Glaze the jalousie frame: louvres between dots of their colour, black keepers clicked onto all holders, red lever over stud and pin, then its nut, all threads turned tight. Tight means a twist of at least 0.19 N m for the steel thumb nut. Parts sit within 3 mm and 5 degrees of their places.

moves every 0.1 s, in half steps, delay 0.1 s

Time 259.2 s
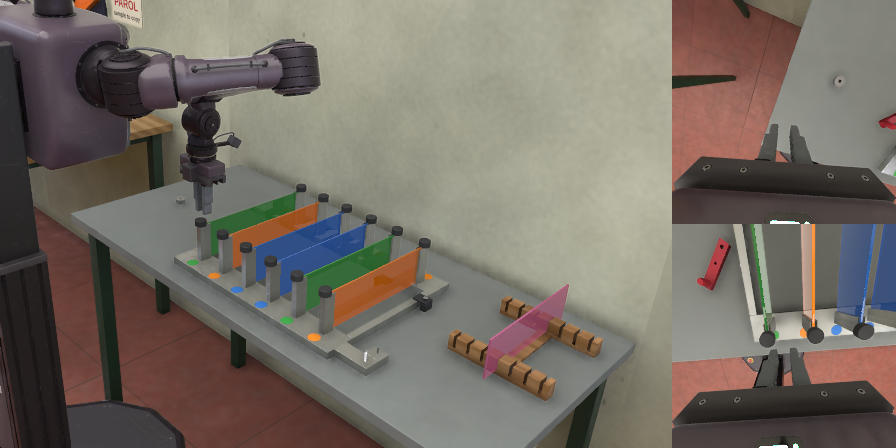C526 R429682635500600499572499431016e481585590 L358680732500600500587500451016e290587717

hold
hold
hold
hold
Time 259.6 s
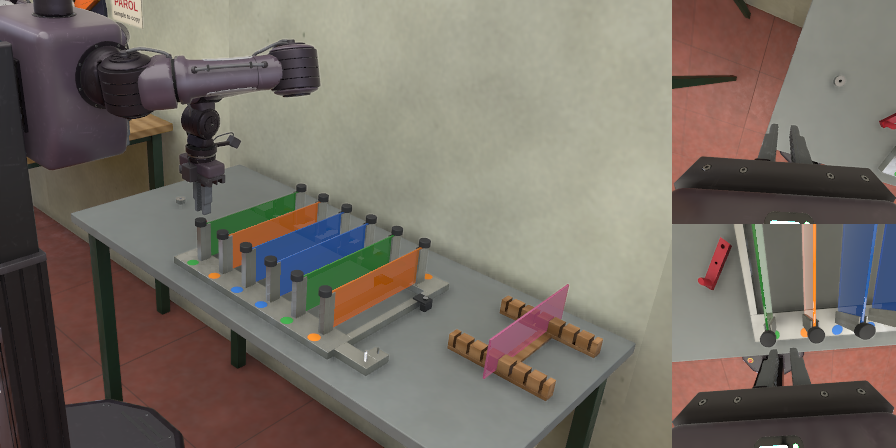C526 R429682635500600500572500431016e480585591 L358679732500600501587500451016e290587718

R495500503500500500520 L497500499
R495502518
R494506538
R490514564500502500500
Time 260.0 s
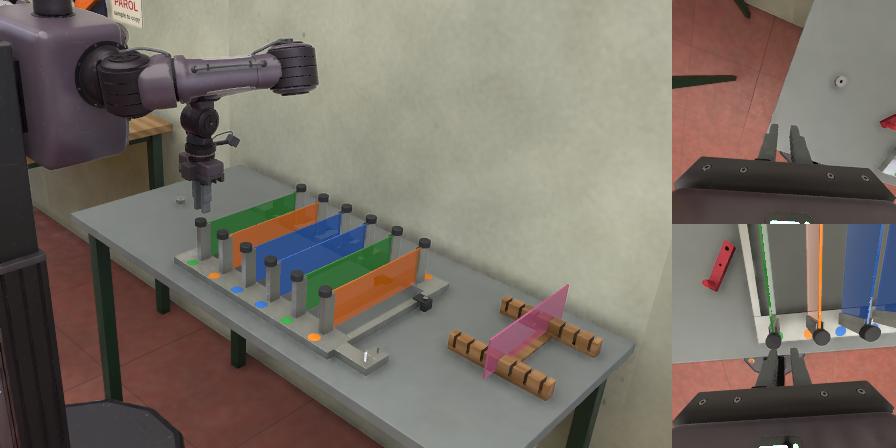C526 R428683638500600500572500431025e480585593 L357680732500600500587500451016e289587718

R487520585
R483524595
R482530593
R484536592502502499500
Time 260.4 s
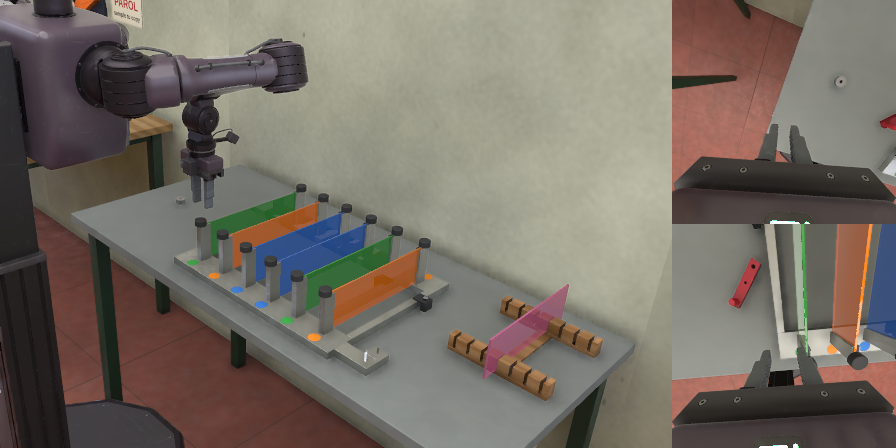C526 R425688658500600499571499430036e474589608 L358680732500600500587500451016e289587718

R486540588
R486546581503502501500e451528561
R487550575e448526556
R490548562e452530546
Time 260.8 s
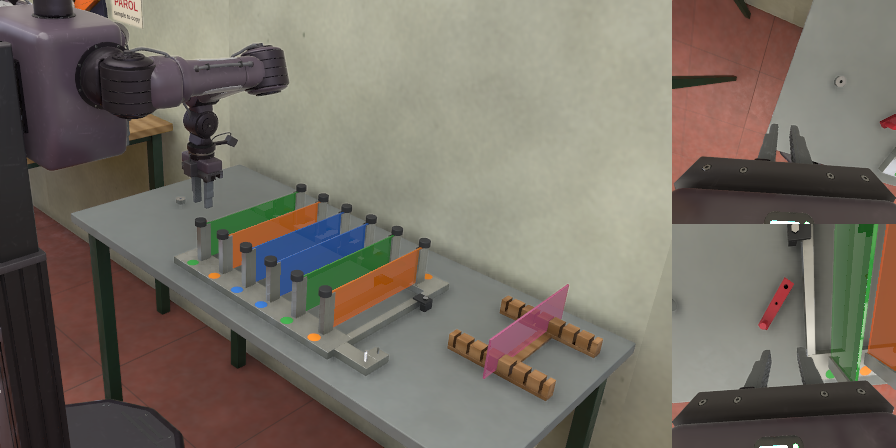C526 R422698677500600499570499429036e464595624 L357680732500600500587500451016e289587718

R493540548
R495530529
R498516518
R499508506
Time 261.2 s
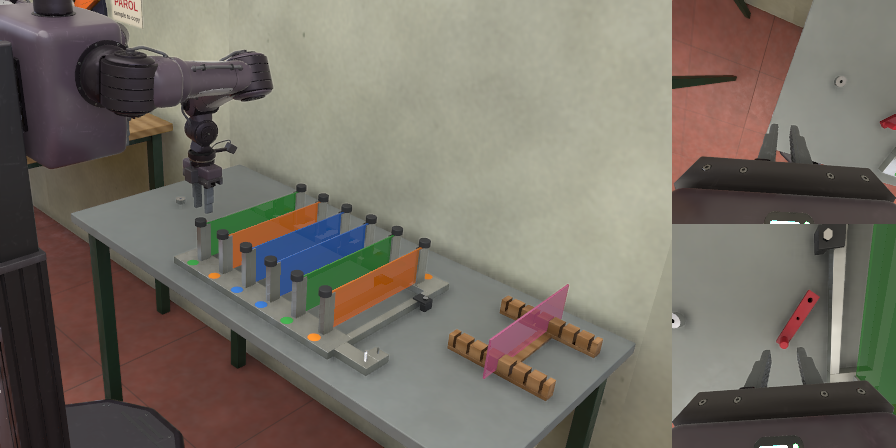C526 R420706687500600500570500429036e455600632 L358680732500600500587500451016e289587718

R499502498500502500500
R501498497
L499498498
hold
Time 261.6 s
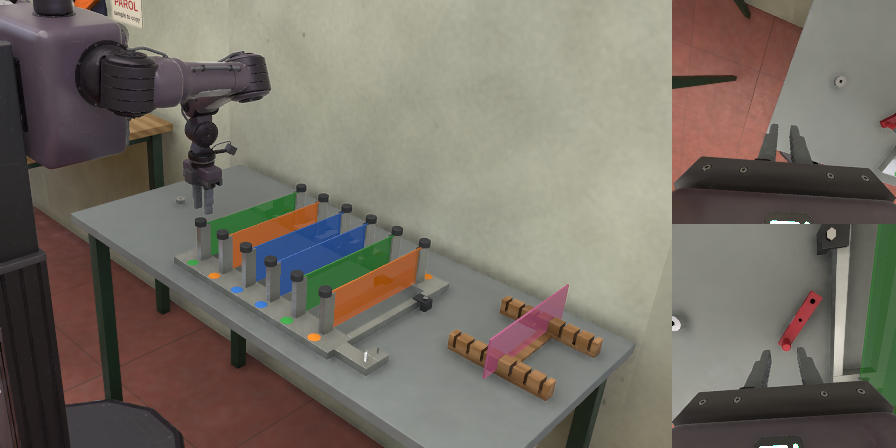C526 R420707688500600499570500428036e454601632 L358680732500600500587500451016e289587718

hold
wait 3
R501512494
R500528493
R500542493
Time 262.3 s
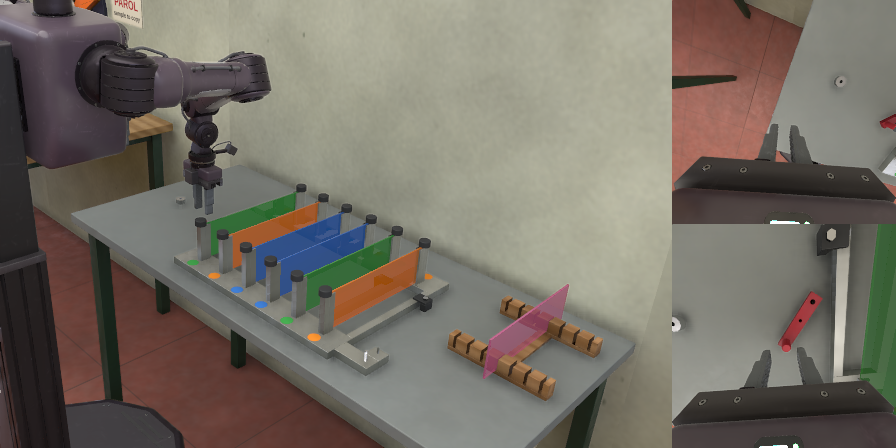C526 R420708688500600500570500428036e454602632 L357680732500600500587500451016e289587718

R498544494502500499464
R499534496
R499520496
R501508497
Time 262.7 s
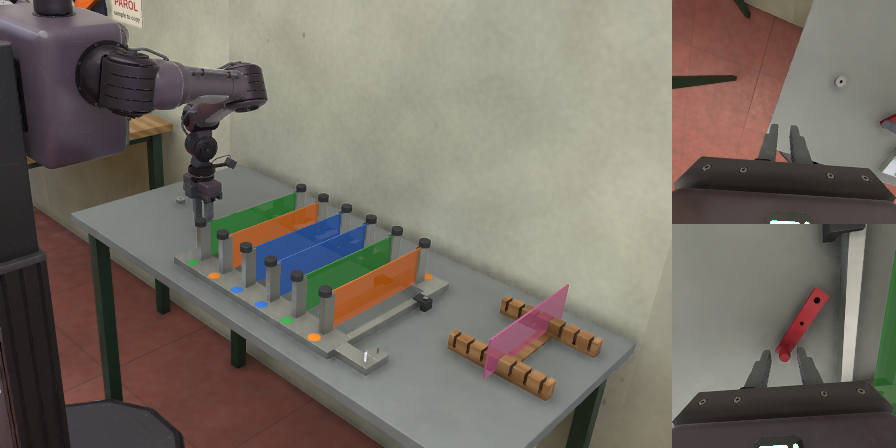C526 R420717687501600500570499428036e452607633 L357680732500600500587500451016e289587718

hold
hold
hold
hold
R502476496
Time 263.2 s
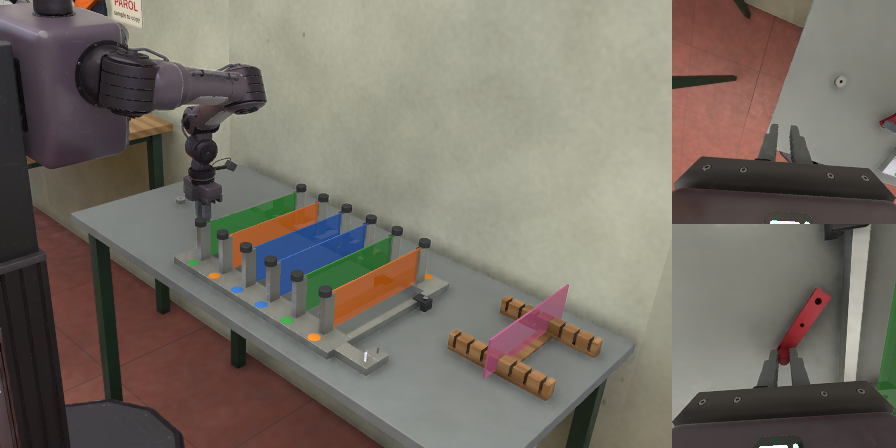C526 R420718687501600500570500428015e452608633 L357680732500600500587500451016e289587718

R504450492500502500500
R511422488501506502500
R516404480500510500500
R523402473500514500500
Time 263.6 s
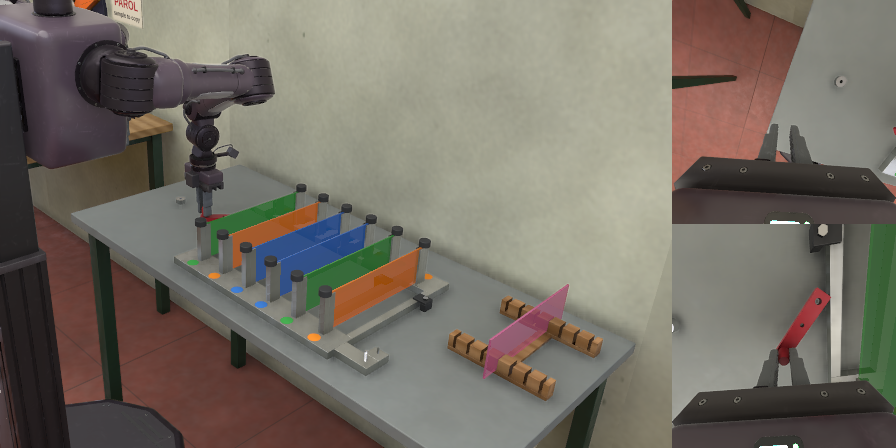C526 R422705685500600501567500426015e456602630 L357680732500600500587500451016e289587718

R529414464498518501500e538450467
R539430457498522501500e540450459
R545446451500526500500e535448455
R551464443500532500500e537464447
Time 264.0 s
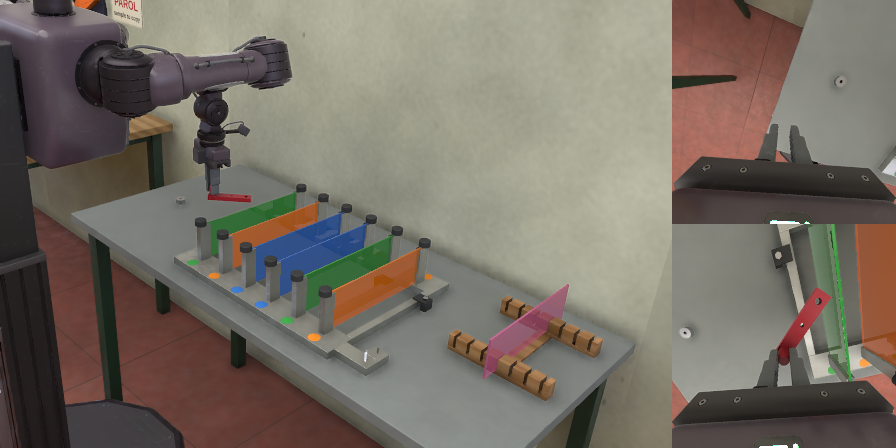C526 R429687678500600500555500417015e465591622 L357680732500600500587500451016e289586718

R556478436500534500500
R560488434500536500500
R563494432498538501500
R563494432498538501500
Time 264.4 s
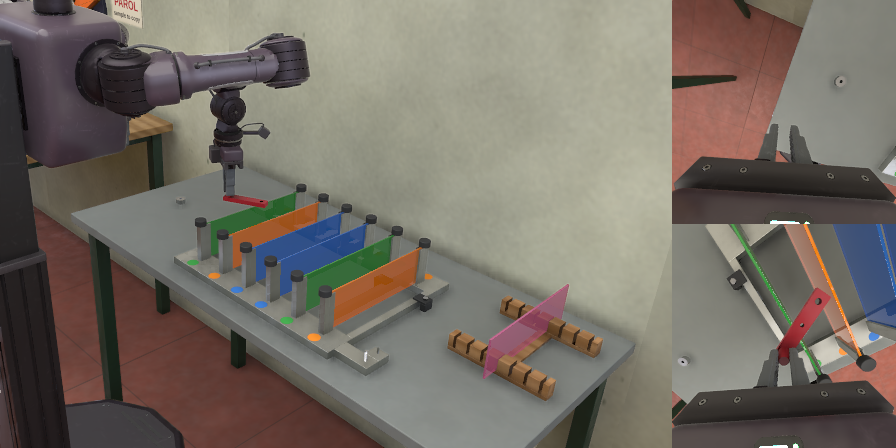C526 R442683664500600501531500405015e475586607 L358680732500600500587500451016e290586718

R562494430500538500500
R562496430499538498500
R563496432499538498500e515496421
R563494432500538500500e508494421
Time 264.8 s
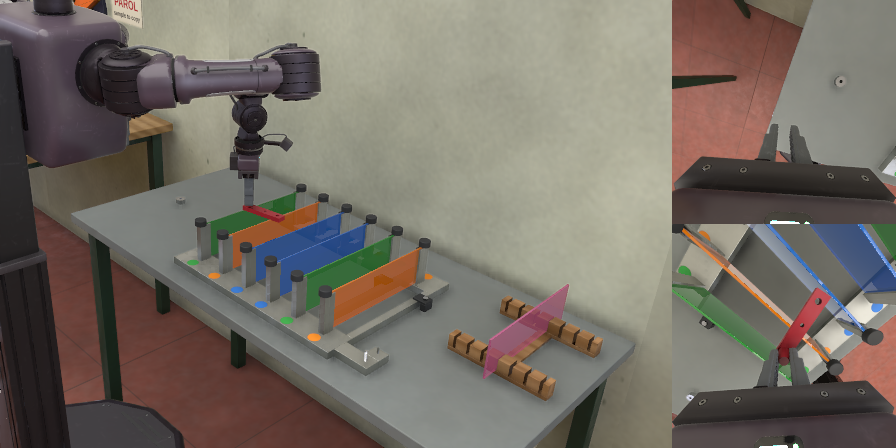C526 R456682649500600500502500400015e481586588 L357680732500600500587500451016e289586718

R562494430500538500500
R562494430500536500500
R563494432500536500500
R563496432500538500500
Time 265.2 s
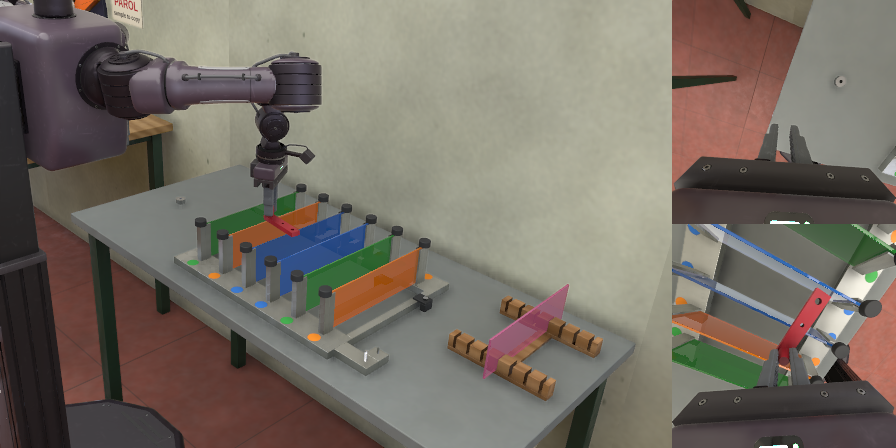C526 R470681634500600500473500404015e482586568 L357679732500600500587500451016e289587718

R561496433499538498500
R561494433499538498500e485500441
R561494433500538500500
R561498433500538500500
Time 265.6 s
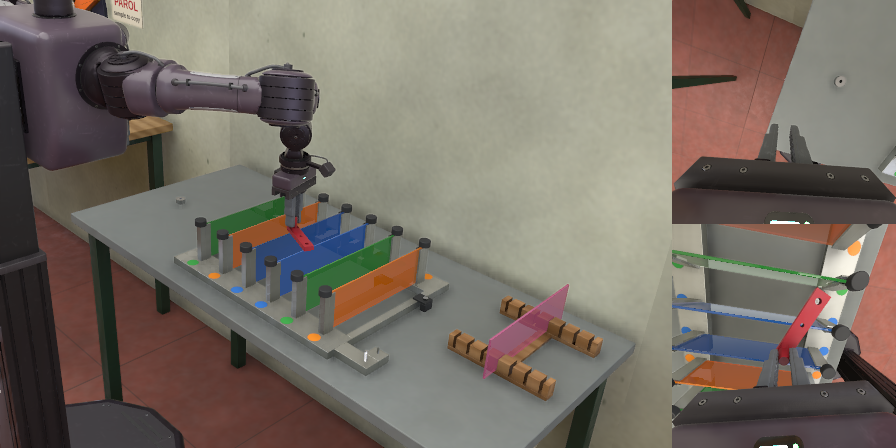C526 R484680619500600500446500416015e479587552 L358679732500600500587500451016e289587718

R563498432500538500500
R560498432499538498500
R560498432499538498500
R561498433500538500500
